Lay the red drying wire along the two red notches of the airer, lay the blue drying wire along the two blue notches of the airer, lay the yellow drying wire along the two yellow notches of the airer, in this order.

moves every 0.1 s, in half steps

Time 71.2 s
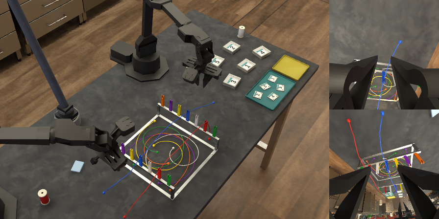C546 R472761439529591530438494578049 L545766531504600502582498442024

R463402542496584506500 L341482429467464503500
R464406531495582504500 L337480428466464505497
R473420522497560499500 L336480426466462507500
R483438512498532494500 L337482428467464509500
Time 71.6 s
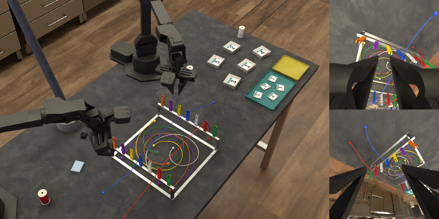C546 R466751445531594512482494598065 L517766518502599486594493466021

L339488428467462509500
L340494427469464508496
R501464502501502491500 L349500428470468510500
L366512429472472510500
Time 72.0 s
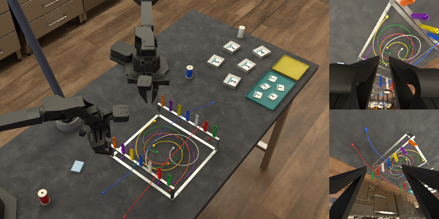C546 R465750445531595510484495599065 L495766508502596473599494485017

R501464504 L400548434480480509500
L435578439487486504500
L473604444492492503500
L496616444
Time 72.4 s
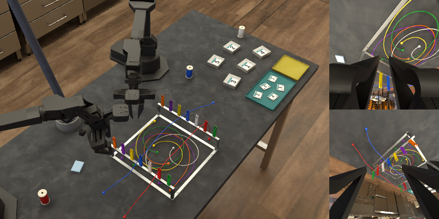C546 R465750445531595510485495599065 L482777498501594466600497496017

L506616447496496501500
L509606451
L509582457
L506556460494498500500
